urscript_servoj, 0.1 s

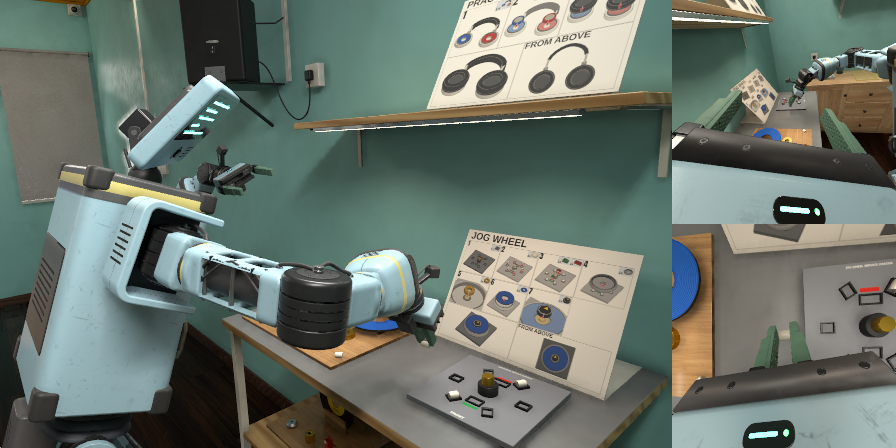R joints 84 82 -74 111 -109 52 22, 507 -434 90, 52 10 -85, 20 -98 0, 17. L joints 75 52 -27 126 115 -46 142, 409 104 418, 19 -98 -7, -92 -15 -36, 110. Torso joints 458. Base. Camera -220 -1069 538, 60 78 -19, 78 -62 -5
servoj([1.4736, 1.4278, -1.2956, 1.9346, -1.8968, 0.9050, 0.3862]) # right
rq_move(216) # right
servoj([1.3169, 0.9049, -0.4657, 2.2065, 1.9985, -0.7994, 2.4820]) # left
rq_move(0) # left
set_torso([0.458])
set_base([0.000, 0.000, 0.0000])

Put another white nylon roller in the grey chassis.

servoj([1.4354, 1.4685, -1.2947, 1.8588, -1.8779, 0.8522, 0.3718]) # right
rq_move(255) # right
set_base([0.000, 0.000, 0.0002])
